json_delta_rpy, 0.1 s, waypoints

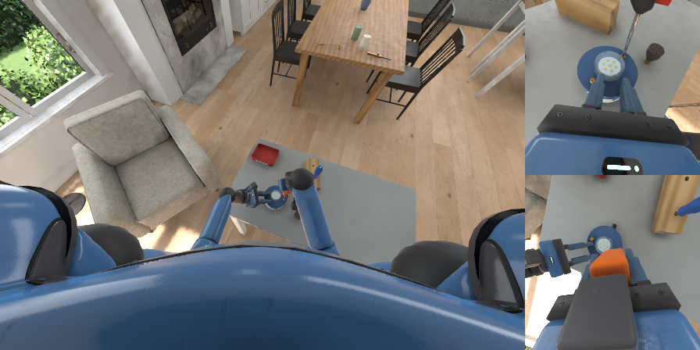R 422 -89 225, 34 8 -94, 25 -97 0, 46. L 413 -8 83, 20 -81 -56, -97 -24 -1, 30. Base. Camera 90 3 932, 47 2 -88, 5 -100 0

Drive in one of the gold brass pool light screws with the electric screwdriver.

{"right": {"position": {"x": 1.9, "y": -0.4, "z": -8.5}, "rotation": {"roll": 0.3, "pitch": -0.1, "yaw": -1.7}, "grip": 0.39}, "left": {"position": {"x": -0.6, "y": -0.1, "z": -9.0}, "rotation": {"roll": 0.3, "pitch": 0.3, "yaw": -0.5}}, "base": {"forward": 0.0, "left": -0.3, "turn_left": 0.0}}
